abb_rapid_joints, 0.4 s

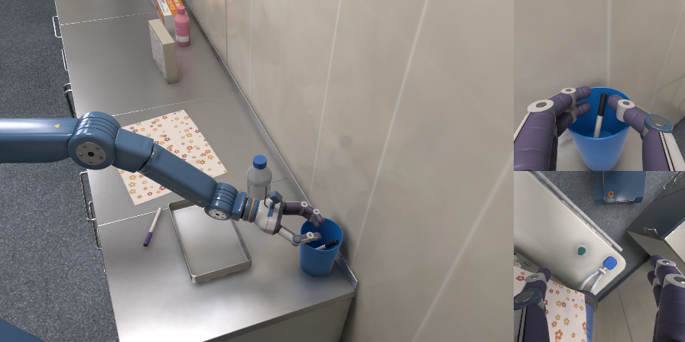R joints 161 0 85 0 -75 -90, 547 -225 362, 0 0 -100, 0 100 0, 126, tips 0 -75 146, 12 74 147, -12 74 147. L joints 100 26 48 157 -30 -81, 848 528 143, 95 24 -19, 22 -97 -9, 22, tips 0 20 146, 12 -19 147, -12 -19 146. Torso joints 775. Camera 999 -218 1052, -27 66 -70, 91 41 3
T_ROB_R: MoveAbsJ [161.0,0.0,84.6,0.0,-75.4,-90.0], vmax, fine, tool0;
T_ROB_R: g_MoveTo 126.1;
T_ROB_R: Set_thumb [0.0,-74.9,145.6];
T_ROB_R: Set_index [11.5,73.6,146.7];
T_ROB_R: Set_middle [-11.5,73.6,146.7];
T_ROB_L: MoveAbsJ [99.6,26.3,47.6,157.4,-30.1,-81.3], vmax, fine, tool0;
T_ROB_L: g_MoveTo 22.3;
T_ROB_L: Set_thumb [0.0,20.2,145.8];
T_ROB_L: Set_index [11.5,-19.1,146.7];
T_ROB_L: Set_middle [-11.5,-19.3,146.5];
Set_torso [775.1];

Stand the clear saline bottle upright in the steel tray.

T_ROB_R: MoveAbsJ [161.3,0.0,84.9,0.0,-75.3,-90.0], vmax, fine, tool0;
T_ROB_L: MoveAbsJ [108.5,28.8,58.7,157.3,-32.0,-86.4], vmax, fine, tool0;
T_ROB_L: g_MoveTo 60.6;
T_ROB_L: Set_thumb [0.0,43.2,145.8];
T_ROB_L: Set_index [11.5,-42.1,146.7];
T_ROB_L: Set_middle [-11.5,-42.3,146.5];
